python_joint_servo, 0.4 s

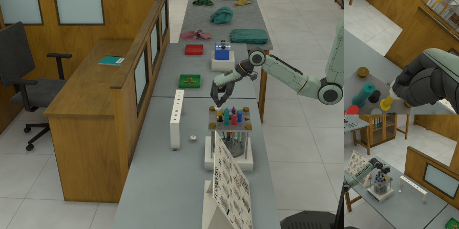R joints 8 0 120 7 -77 -8, 574 -20 287, 11 3 -99, 99 2 11, 0, tips 21 61 145, 31 64 149, 7 60 147, -13 50 72. Torso joints 838. Base. Camera 589 1632 1151, 11 -87 -49, -99 -11 -3
arm.servo_j([0.138, -0.007, 2.092, 0.131, -1.337, -0.132])
arm.gripper.move(0.000)
arm.move_thumb(0.021, 0.061, 0.145)
arm.move_index(0.031, 0.064, 0.149)
arm.move_middle(0.007, 0.060, 0.147)
arm.move_ring(-0.013, 0.050, 0.072)
torso.move(0.838)
base.move(0.000, 0.000, 0.000)

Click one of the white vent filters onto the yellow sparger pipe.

arm.servo_j([0.138, -0.007, 2.092, 0.130, -1.341, -0.131])
arm.move_thumb(0.019, 0.055, 0.146)
arm.move_index(0.031, 0.064, 0.150)
arm.move_middle(0.008, 0.063, 0.149)
arm.move_ring(-0.013, 0.049, 0.075)
